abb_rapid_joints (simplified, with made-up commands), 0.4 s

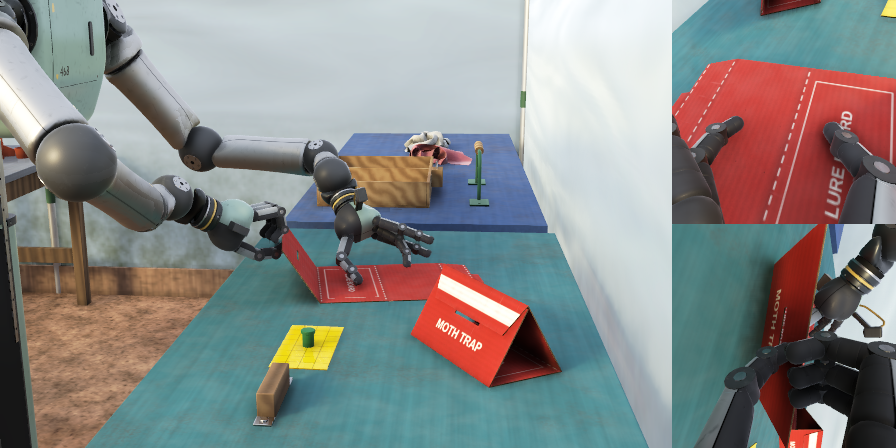R joints 57 39 -114 121 31 -47 55, 480 24 902, 69 53 -50, 39 31 87, 0, tips 0 1 145, 23 11 108, 0 11 109, -23 11 108. L joints 28 23 -26 77 -52 -20 102, 661 73 849, 46 -63 -62, -88 -42 -23, 82, tips 0 50 145, 23 -103 129, 0 -49 147, -23 -103 129. Torso joints 788. Base. Camera 768 -1473 1319, -12 96 -24, 99 12 -2
T_ROB_R: MoveAbsJ [57.0,38.7,-114.0,120.6,30.7,-47.3,55.0], v10, fine, tool0;
T_ROB_R: g_MoveTo 0.0;
T_ROB_R: Set_thumb [0.0,1.2,144.8];
T_ROB_R: Set_index [23.0,10.6,108.3];
T_ROB_R: Set_middle [0.0,11.4,108.6];
T_ROB_R: Set_ring [-23.0,10.6,108.3];
T_ROB_L: MoveAbsJ [27.6,22.8,-25.8,77.1,-51.7,-19.5,101.8], v10, fine, tool0;
T_ROB_L: g_MoveTo 81.8;
T_ROB_L: Set_thumb [0.0,50.3,144.9];
T_ROB_L: Set_index [23.0,-102.7,129.0];
T_ROB_L: Set_middle [0.0,-49.1,146.8];
T_ROB_L: Set_ring [-23.0,-102.8,128.9];
Set_torso [787.5];
Set_base [0.0,0.0,0.0];

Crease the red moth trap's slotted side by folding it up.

T_ROB_R: MoveAbsJ [51.8,33.8,-116.9,117.6,41.1,-47.3,46.9], v150, fine, tool0;
T_ROB_R: Set_thumb [0.0,0.2,144.9];
T_ROB_R: Set_index [23.0,10.7,108.2];
T_ROB_R: Set_middle [0.0,11.7,108.6];
T_ROB_R: Set_ring [-23.0,10.7,108.2];
T_ROB_L: MoveAbsJ [27.3,22.8,-26.1,77.1,-51.0,-19.8,101.1], v10, fine, tool0;
T_ROB_L: g_MoveTo 84.7;
T_ROB_L: Set_thumb [0.0,53.0,145.0];
T_ROB_L: Set_index [23.0,-103.1,129.0];
T_ROB_L: Set_middle [0.0,-49.1,147.1];
T_ROB_L: Set_ring [-23.0,-103.1,129.0];
Set_base [0.0,0.1,0.0];
